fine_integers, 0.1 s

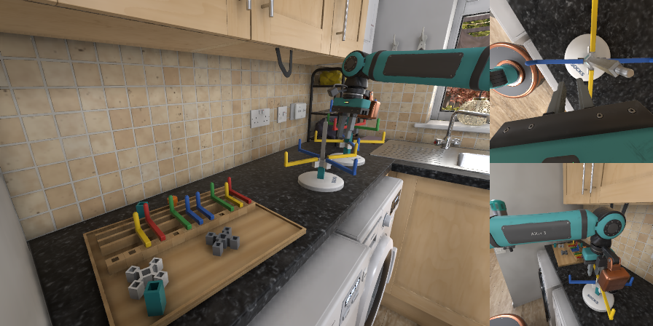R 683 30 198, -1 16 -99, 100 8 1, 22. Base. Camera 132 698 363, 85 -43 -31, -46 -89 -2
68333,2962,19810,-20460,-22255,-1757,2173,0,0,0

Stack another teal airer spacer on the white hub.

63781,8799,20856,-17453,-25088,-967,2321,6,7,-1
